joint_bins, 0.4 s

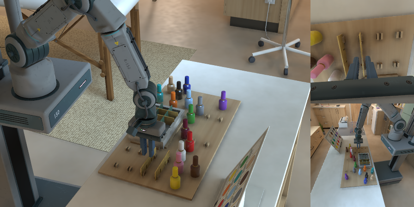R joints 20 45 14 118 -29 20 -68, 491 -67 69, 0 0 -100, -99 10 0, 14. Torso joints 533. Base. Camera 897 -1148 1043, -27 78 -56, 95 31 -3

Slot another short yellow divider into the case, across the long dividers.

121 141 120 124 124 117 133 33 128 128 128 128
